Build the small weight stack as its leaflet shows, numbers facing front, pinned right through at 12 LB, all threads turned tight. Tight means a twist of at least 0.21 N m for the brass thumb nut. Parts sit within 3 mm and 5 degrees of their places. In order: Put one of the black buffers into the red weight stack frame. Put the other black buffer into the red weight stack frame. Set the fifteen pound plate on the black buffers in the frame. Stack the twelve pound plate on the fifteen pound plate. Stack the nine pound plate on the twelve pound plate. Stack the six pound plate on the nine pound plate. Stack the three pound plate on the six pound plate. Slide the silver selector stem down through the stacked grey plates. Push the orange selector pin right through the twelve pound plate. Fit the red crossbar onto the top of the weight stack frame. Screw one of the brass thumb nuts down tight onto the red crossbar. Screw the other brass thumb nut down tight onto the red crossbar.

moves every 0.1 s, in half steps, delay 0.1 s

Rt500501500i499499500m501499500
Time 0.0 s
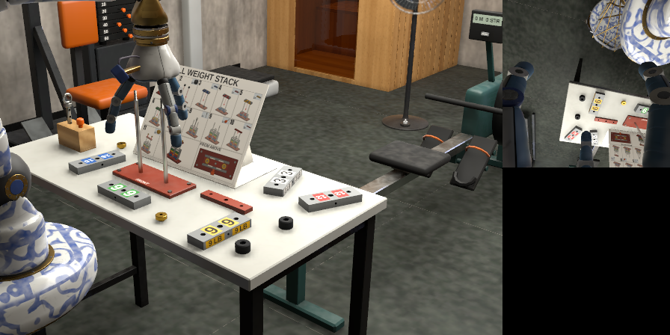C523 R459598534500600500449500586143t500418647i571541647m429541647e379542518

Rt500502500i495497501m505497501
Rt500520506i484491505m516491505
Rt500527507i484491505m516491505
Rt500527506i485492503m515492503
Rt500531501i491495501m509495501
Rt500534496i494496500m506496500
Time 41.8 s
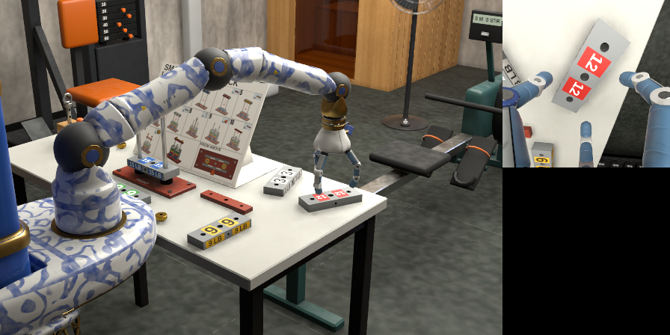C523 R553677648499600500541500409098t500443646i549528647m451528647e479596619

hold
hold
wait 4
R500498500
hold
hold
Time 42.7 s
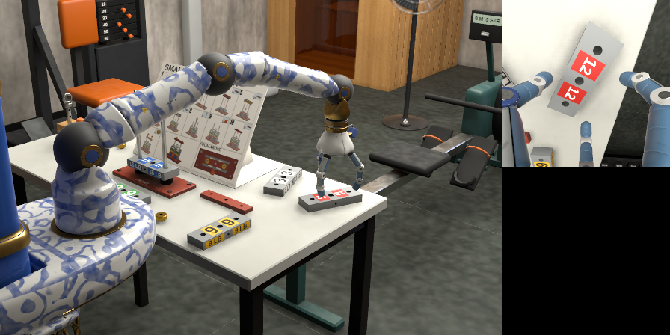C523 R554677648500600500539500408098t500443646i549528647m451528647e480597619

hold
R500518502
R501536504
R501540504
R500534502
R500532500
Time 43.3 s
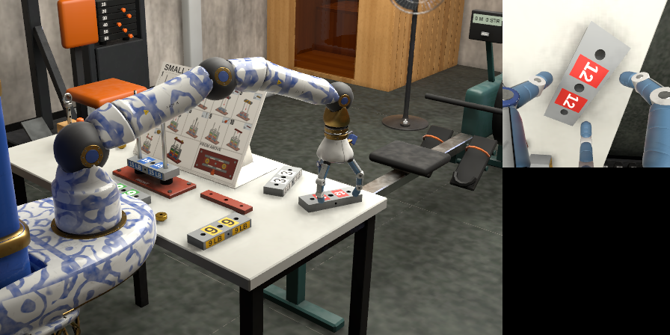C523 R554683649500600500539500408098t500443646i549528647m451528647e481600619

R500528500
R500516500
hold
hold
hold
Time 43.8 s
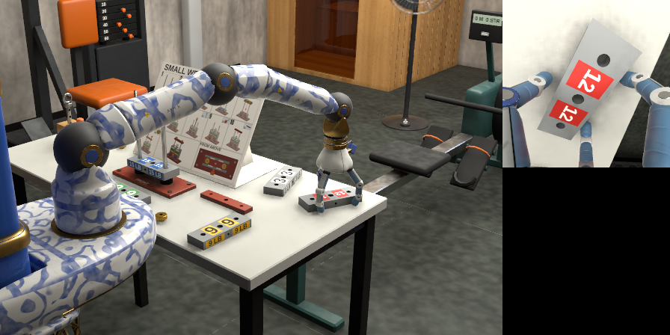C523 R554689649500600500539500408098t500443646i549528647m451528647e481603620

Rt500505500i495497500m505497500
Rt500511500i490494500m510495500
Rt500511500i490494500m511494500
Rt500508500i490495500m510495500
Rt500504500i496498500m504497500
Rt500501500i499499500m500499500
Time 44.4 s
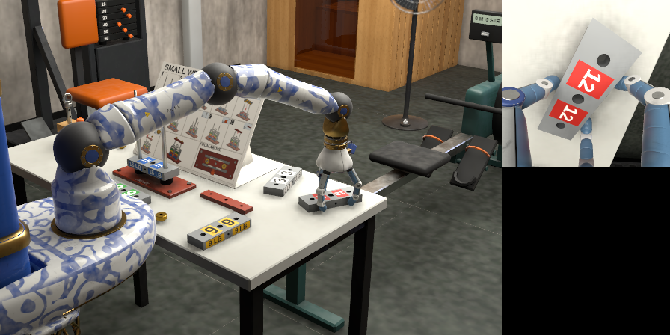C523 R554689649500600500539500408075t500453647i538523647m462523647e481603620

Rt500512498i487491497m513491497
Rt500524494i473483490m527483490
Rt500532490i465478484m536478483
Rt500530491i476481489m525480488
Rt500522495i495484497m505484497
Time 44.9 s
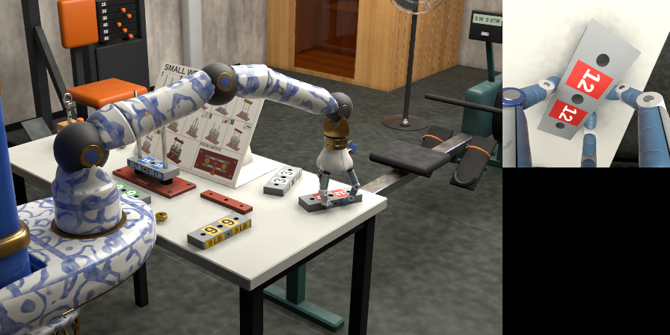C523 R554689648500600500539500408051t500455646i519520643m481520642e482603619

R498500500500500500500t500515497i510488501m490488502
Rt500511498i514491502m485491502
R498500502t500508499i515494502m485494503
Rt500506499i514497502m486496502
Rt500504499i510498501m490497501
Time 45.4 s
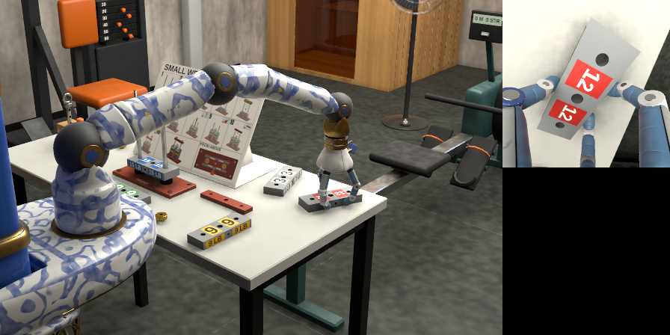C523 R554689648500600500539500408065t500454646i531521646m470521646e482603619

Rt500514497i498490498m501489498
Rt500524494i482481492m516481492
Rt500532490i472476486m527476486
Rt500532490
R498484500i479478488m521477488
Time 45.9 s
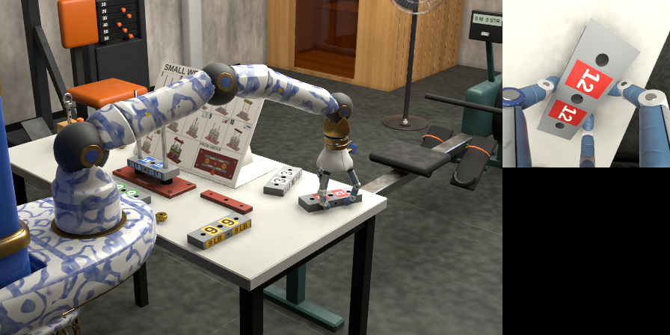C523 R554689648500600500539500408058t500455646i526519644m474520644e482603619

R496458499t500531491i486478491m514477491
R493424493i489478491m512477491
R487396484i489478492m511477492
R479378477i490478492m510476492
R472372471
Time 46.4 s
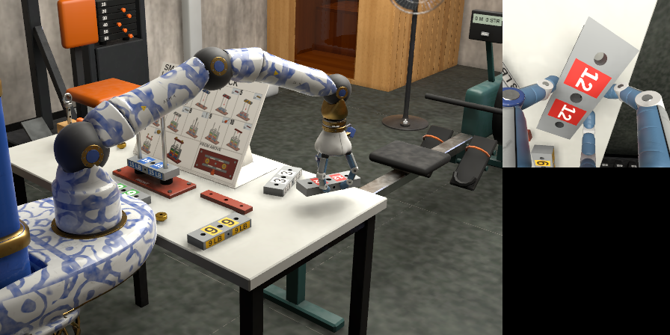C523 R551671646500600500539500408055t500453646i524518644m477518644e477589618

R469372465i491477492m509476491
R469378465
R469378465i493477492m508476491
R469378465m507475491
R469378465t500533490i494477492m506475491
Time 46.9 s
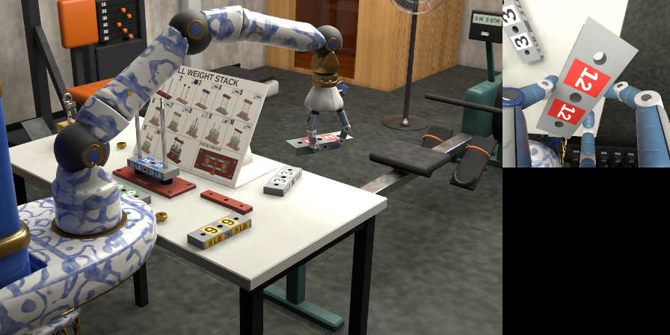C523 R543640637501600500539500408055t500453646i524517644m476517645e465569611

R471382467
R474396472i496476493m505475492
R479420477
R489448486
R495474493
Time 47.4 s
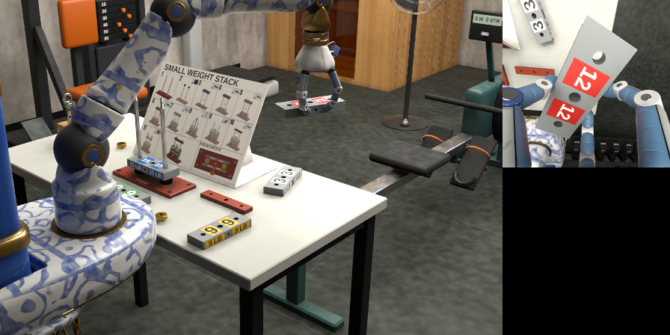C523 R537618630500600500539500408055t500452646i524516645m476516645e459561606

R498488498
hold
hold
B500501500
B500505500
B500511500
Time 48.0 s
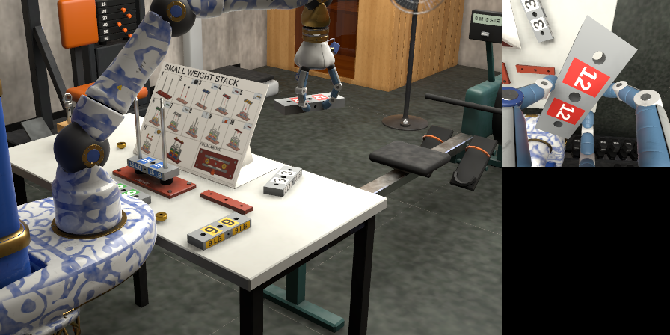C523 R537618631500600499539499408055t500452646i524516645m476516645e459561607

B499518500
B498523500
B498528500
R498492498 B498534501
B498539501
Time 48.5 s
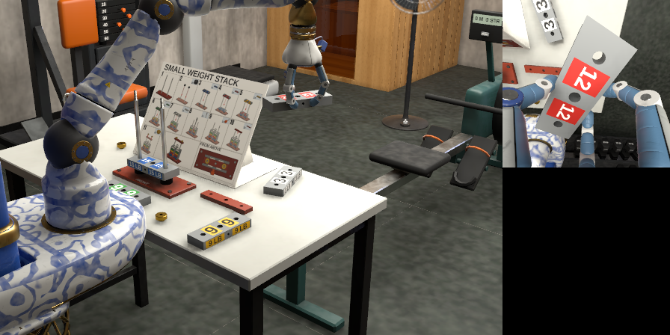C523 R529618637500600500539500408055t500452646i524516645m476516645e451561613

B498543500
B498546500
B497550501
B497553501
B497554500
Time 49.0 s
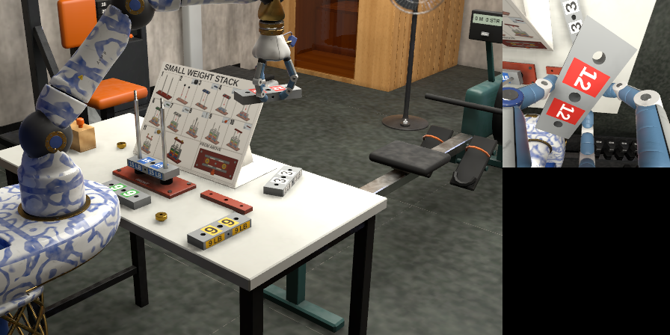C523 R511618653500600499540500408055t500452646i524516645m476516645e433561628

R498490500502500502500 B497555500
R500492498 B497557500
B497557501
R498490498502500500500 B497556501
B497554500
